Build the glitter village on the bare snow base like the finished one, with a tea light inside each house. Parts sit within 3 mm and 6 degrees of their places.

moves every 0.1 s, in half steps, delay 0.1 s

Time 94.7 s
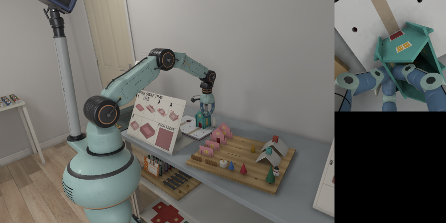C522 R549651592496600506529496596002t500491646i509506647m493502646e491551540

Rt500495500i505503499m495504500
R500498500t500495500i505503499m494505501
R500486500i503501500
R500472500t500498501i501500500
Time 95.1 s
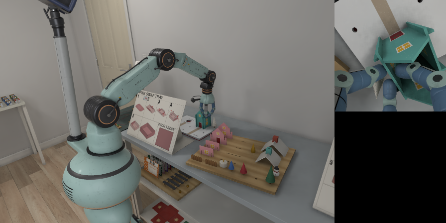C522 R549651592496600506529496596014t500486646i514508646m488506646e491551540

R504458492
R508448478499502498500t500499500
R514454453
R520464428498504501500
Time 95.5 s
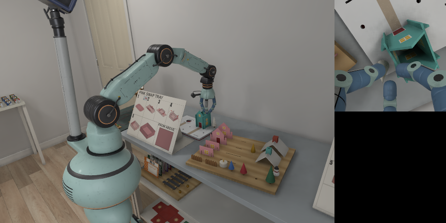C522 R550642589497600506530496595017t500484647i515508647m486508646e489546538

R527484411498506501500
R530498401497506499500
R524506397497506499500
R518508397497506499500
